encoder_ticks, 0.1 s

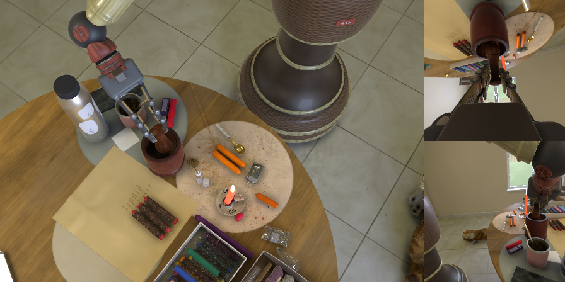R joints 67 55 26 42 53 74 64, 518 -617 190, 67 38 -63, -44 89 7, 26. Torso joints 263. Camera 960 -534 1120, -38 5 -92, 17 99 -2
2815,2674,2347,2531,2651,2890,2774,26,263

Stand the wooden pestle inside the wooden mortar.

2815,2704,2349,2518,2657,2876,2754,0,263
